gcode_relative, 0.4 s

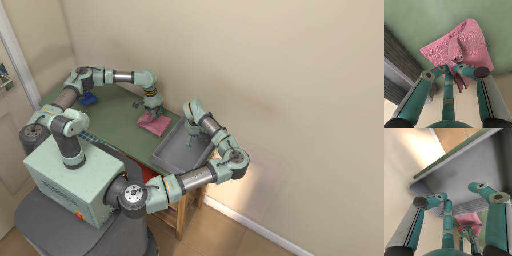R 523 -190 139, 19 0 -98, -49 87 -10, 32, tips 0 -10 147, 46 26 147, -9 5 147. L 571 61 69, -1 -18 -98, 0 98 -18, 4, tips 0 19 147, 5 0 148, -6 -1 149. Base. Camera -316 -561 1388, 55 26 -79, 51 -86 7

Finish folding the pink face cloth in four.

T1 G91 G1 X0.0 Y0.0 Z0.0 A0.0 B0.0 C0.0 S31.9
T2 G91 G1 X0.0 Y-21.7 Z-19.1 A0.6 B0.0 C0.0 S11.0
